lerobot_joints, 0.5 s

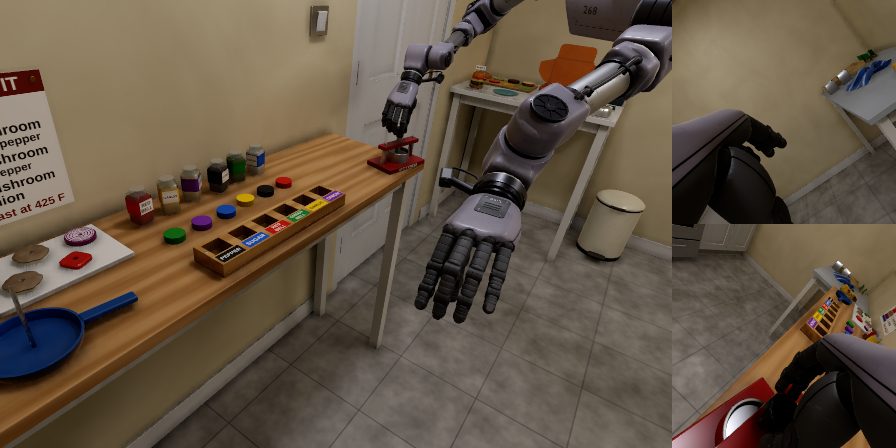R joints -37 61 124 53 -37 -10, 333 -378 979, 1 -1 -100, 80 60 0, 43, tips 15 18 124, 23 75 125, 5 76 125, -13 76 121, -34 77 110. L joints 71 8 2 115 24 -106, 807 376 1060, 40 28 -88, -76 -44 -48, 96, tips 15 12 123, 26 -105 124, 5 -106 125, -16 -106 122, -40 -102 103. Torso joints 695. Base. Camera 1117 652 1383, -42 -75 -51, -89 45 8
{"right_j1.pos": -36.6, "right_j2.pos": 61.4, "right_j3.pos": 123.9, "right_j4.pos": 52.6, "right_j5.pos": -37.1, "right_j6.pos": -9.9, "right_grip.pos": 45, "right_thumb_x.pos": 14.9, "right_thumb_y.pos": 17.8, "right_thumb_z.pos": 124.2, "right_index_x.pos": 23.1, "right_index_y.pos": 75.5, "right_index_z.pos": 125.3, "right_middle_x.pos": 5.0, "right_middle_y.pos": 75.9, "right_middle_z.pos": 125.2, "right_ring_x.pos": -13.4, "right_ring_y.pos": 76.3, "right_ring_z.pos": 121.5, "right_little_x.pos": -34.3, "right_little_y.pos": 76.7, "right_little_z.pos": 109.6, "left_j1.pos": 70.9, "left_j2.pos": 8.0, "left_j3.pos": 2.2, "left_j4.pos": 115.2, "left_j5.pos": 23.5, "left_j6.pos": -106.1, "left_grip.pos": 100, "left_thumb_x.pos": 15.0, "left_thumb_y.pos": 12.0, "left_thumb_z.pos": 123.1, "left_index_x.pos": 25.9, "left_index_y.pos": -105.4, "left_index_z.pos": 124.4, "left_middle_x.pos": 5.0, "left_middle_y.pos": -106.2, "left_middle_z.pos": 125.3, "left_ring_x.pos": -16.1, "left_ring_y.pos": -106.3, "left_ring_z.pos": 121.7, "left_little_x.pos": -39.7, "left_little_y.pos": -102.0, "left_little_z.pos": 103.2, "t1.pos": 694.8, "forward.pos": 0.0, "left.pos": 0.0, "turn_left.pos": 0.0}

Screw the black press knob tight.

{"right_j1.pos": -13.5, "right_j2.pos": 54.3, "right_j3.pos": 110.9, "right_j4.pos": 87.2, "right_j5.pos": -76.4, "right_j6.pos": -73.0, "right_grip.pos": 45, "right_thumb_x.pos": 15.0, "right_thumb_y.pos": 17.9, "right_thumb_z.pos": 124.2, "right_index_x.pos": 22.7, "right_index_y.pos": 75.3, "right_index_z.pos": 125.3, "right_middle_x.pos": 5.0, "right_middle_y.pos": 76.2, "right_middle_z.pos": 125.1, "right_ring_x.pos": -13.6, "right_ring_y.pos": 75.6, "right_ring_z.pos": 121.4, "right_little_x.pos": -34.4, "right_little_y.pos": 76.3, "right_little_z.pos": 109.6, "left_j1.pos": 71.0, "left_j2.pos": 8.0, "left_j3.pos": 2.0, "left_j4.pos": 115.0, "left_j5.pos": 23.5, "left_j6.pos": -105.9, "left_grip.pos": 100, "left_thumb_x.pos": 15.0, "left_thumb_y.pos": 12.0, "left_thumb_z.pos": 123.1, "left_index_x.pos": 25.9, "left_index_y.pos": -105.4, "left_index_z.pos": 124.4, "left_middle_x.pos": 5.0, "left_middle_y.pos": -106.2, "left_middle_z.pos": 125.3, "left_ring_x.pos": -16.1, "left_ring_y.pos": -106.3, "left_ring_z.pos": 121.7, "left_little_x.pos": -39.7, "left_little_y.pos": -102.0, "left_little_z.pos": 103.2, "t1.pos": 694.9, "forward.pos": 0.2, "left.pos": 0.0, "turn_left.pos": 0.0}
